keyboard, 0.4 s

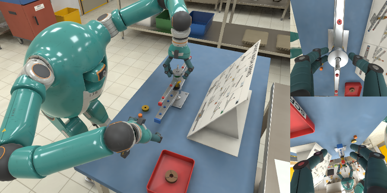R -13 551 459, 27 70 67, -85 -15 50, 58, tips 0 -38 146, 12 37 146, -12 37 147. L 123 518 738, 1 100 0, 89 -1 -46, 50, tips 0 34 145, 12 -33 146, -12 -32 146. Base. Camera 663, -2 66 76, 100 4 0

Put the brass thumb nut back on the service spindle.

L> a1 r54 s1 z10
